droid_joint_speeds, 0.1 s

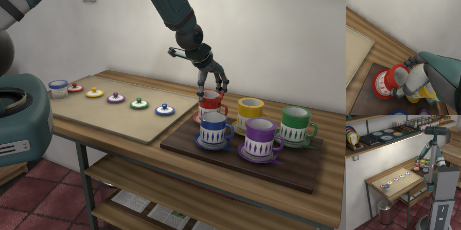R joints -15 42 102 -1 0, 642 171 120, 0 0 -100, 97 26 0, 71, tips 15 4 124, 21 90 126, 4 91 126. Torso joints 734. Base. Camera 162 -597 484, 37 82 -44, 91 -41 0

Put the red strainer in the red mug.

[0.00, 0.00, 0.00, 0.00, 0.00, 0.22, 0.000, -0.023, 0.000, 0.002, 0.023, -0.001, -0.001, 0.023, -0.003, 0.000, 0.000, 0.000, 0.00]
